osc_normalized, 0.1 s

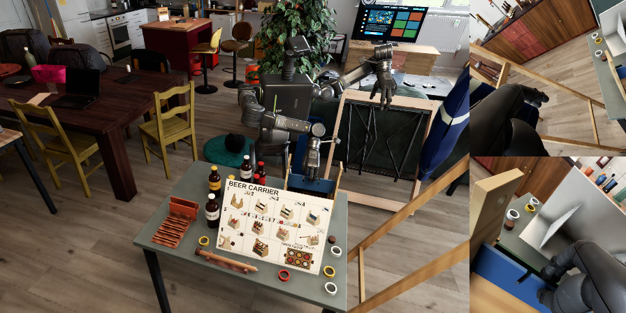R 514 48 160, 9 -2 -100, 95 -30 9, 1, tips 15 38 124, 24 54 126, 7 54 125, -10 43 56, -22 41 51. L 338 357 459, 0 0 -100, -100 0 0, 96, tips 15 12 123, 24 -105 124, 6 -106 125, -10 -40 66, -21 -39 60. Base. Camera 1476 -379 993, -81 5 -59, 6 100 1

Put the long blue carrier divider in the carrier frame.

[-0.003, 0.001, -0.044, 0.000, 0.000, 0.000, 0.99, 0.000, 0.000, 0.000, -0.001, -0.010, -0.008, 0.000, 0.000, 0.000, 0.000, 0.000, 0.000, 0.000, 0.000, 0.000, 0.000, 0.000, 0.000, 0.000, 0.000, 0.000, -1.00, 0.000, 0.000, 0.000, 0.000, 0.000, 0.000, 0.000, 0.000, 0.000, 0.000, 0.000, 0.000, 0.000, 0.000, 0.000, 0.000, 0.000, 0.000]
